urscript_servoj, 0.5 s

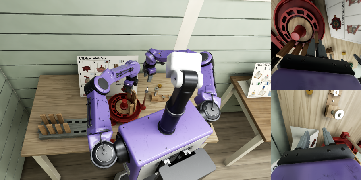R joints 107 37 50 80 89 76 102, 580 -259 164, 0 0 -100, -100 0 0, 45. L joints 104 -10 56 63 -37 -78 -55, 517 -89 176, 0 0 -100, 66 -76 0, 11. Torso joints 802. Base. Camera -198 320 1198, 53 -34 -78, -43 -90 9
servoj([1.8623, 0.6470, 0.8706, 1.3940, 1.5496, 1.3212, 1.7853]) # right
rq_move(132) # right
servoj([1.8080, -0.1666, 0.9775, 1.1021, -0.6527, -1.3562, -0.9645]) # left
rq_move(225) # left
set_torso([0.802])
set_base([0.000, 0.000, 0.0000])

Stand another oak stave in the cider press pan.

servoj([1.8067, -0.1652, 0.9759, 1.1058, -0.6564, -1.3499, -0.9650]) # left
rq_move(179) # left
set_base([0.000, 0.000, 0.0002])
